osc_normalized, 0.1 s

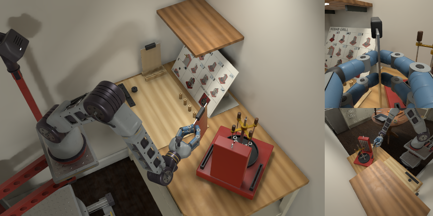R 793 -286 255, 88 47 -1, 47 -88 0, 0, tips 18 -6 145, 18 6 146, -18 7 145, -18 -5 145. Base. Camera 336 -1010 1421, 26 59 -77, 89 -45 -5

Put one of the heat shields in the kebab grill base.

[-0.021, -0.107, -0.020, -0.002, -0.003, 0.024, 1.00, 0.000, 0.000, 0.000, 0.000, 0.000, 0.000, 0.000, 0.000, 0.000, 0.000, 0.000, 0.000, 0.000, 0.000, 0.000]
